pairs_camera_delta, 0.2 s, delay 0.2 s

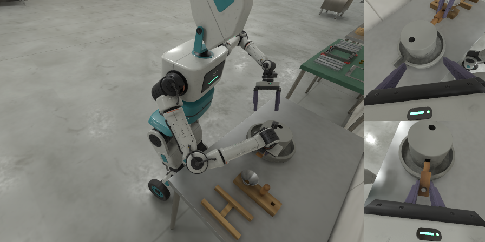R 420 153 964, 30 34 89, 74 51 -44, 31. L 519 -74 1144, -1 99 11, -99 0 -12, 128. Base. Camera 1599, 8 -72 -69

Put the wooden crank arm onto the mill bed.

R: position x=+15 y=-8 z=+13 grip=-31 | L: position x=+0 y=+0 z=+0 | base forward=+0 left=+0 turn_left=+0.0
